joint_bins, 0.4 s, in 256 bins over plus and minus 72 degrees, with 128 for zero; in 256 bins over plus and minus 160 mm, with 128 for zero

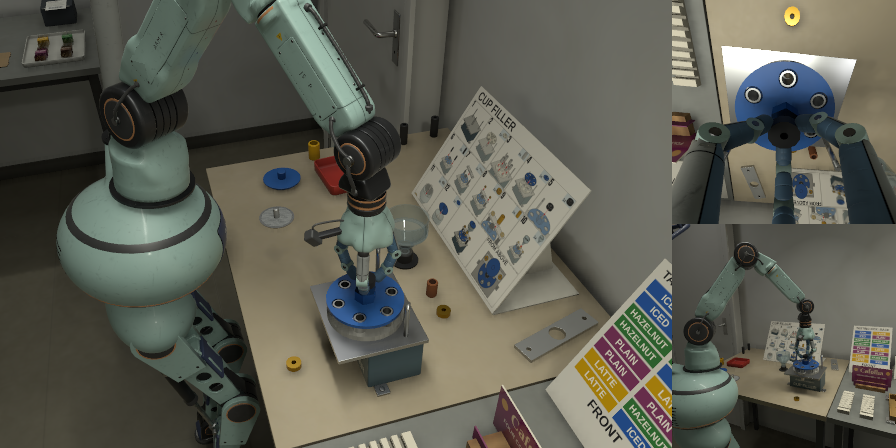R joints 52 27 107 6 43 -121, 290 -378 982, 0 -1 -100, 42 91 -1, 27, tips 0 -21 146, 19 11 146, -19 11 146. Torso joints 308. Base. Camera 25 -1126 1727, 22 75 -62, 96 -29 -2

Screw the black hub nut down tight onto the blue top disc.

128 128 128 129 127 67 22 128 128 128 128 128 128 128 128 128 128 128 128 128
